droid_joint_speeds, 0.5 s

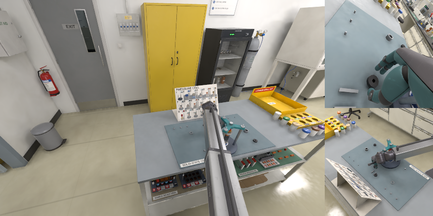R joints 9 88 309 -37 -87 89, 832 -231 37, 0 0 -100, -11 -99 0, 44, tips 15 18 122, 23 77 123, 6 77 123, -9 31 78, -18 32 70. Torso joints 609. Base. Camera 43 175 757, 82 4 -57, 5 -100 0

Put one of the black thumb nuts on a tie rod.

[0.00, -0.03, 0.002, 0.00, 0.02, 0.02, 0.65, 0.000, 0.007, 0.000, 0.000, -0.014, 0.000, 0.000, -0.017, 0.000, 0.000, 0.000, 0.000, 0.000, 0.000, 0.000, 0.000, 0.000, 0.000, 0.000]
